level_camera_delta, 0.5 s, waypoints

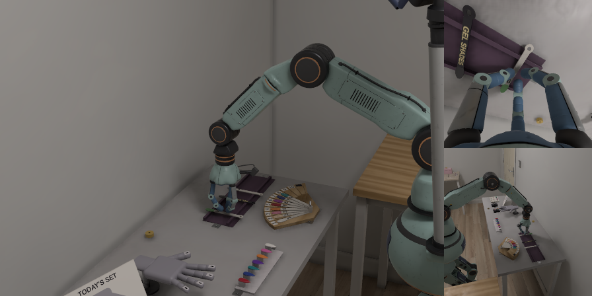R -14 932 1679, -1 100 -4, -45 -4 -89, 13, tips 0 -15 147, 12 7 146, -12 7 147. Base. Camera 1753, -1 40 92, 100 3 0

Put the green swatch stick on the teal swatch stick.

R499513498500499500501t500500500i500500500m500500499 B500500500
